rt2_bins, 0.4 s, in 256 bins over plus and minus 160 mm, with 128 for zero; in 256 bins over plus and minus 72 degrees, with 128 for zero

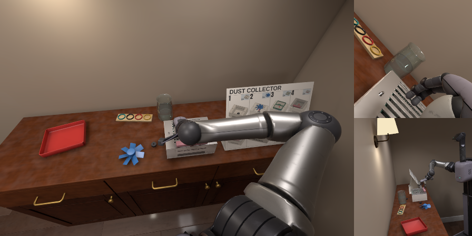R 443 -262 1000, 20 -4 -98, 87 -44 20, 40, tips 13 12 104, 20 65 105, 6 65 105, -9 34 55. Base. Head -33 46. Camera 117 -47 1486, 58 -38 -72, -55 -83 0

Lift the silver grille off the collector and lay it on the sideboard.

0 97 102 122 132 144 130 128 128 128 128 128 128 128 128 128 128 128 128 128 128 128 128 128 128
